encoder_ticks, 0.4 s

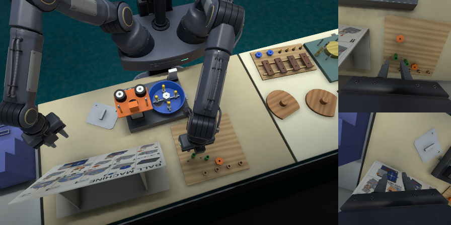R joints 28 29 -5 78 -16 63 -56, 455 -502 183, 0 0 -100, -49 87 0, 41. L joints -27 70 -6 48 -13 71 29, 600 -43 130, -1 0 -100, 0 100 0, 30. Torso joints 510. Base. Camera 781 -185 913, -40 11 -91, 27 96 0
2371,2379,1987,2937,1868,2760,1410,41,1739,2847,1975,2597,1904,2855,2382,30,510,0,0,2048

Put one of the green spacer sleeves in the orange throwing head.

2371,2379,1987,2937,1868,2761,1410,41,1766,2908,1971,2576,1901,2804,2370,30,510,0,0,2048
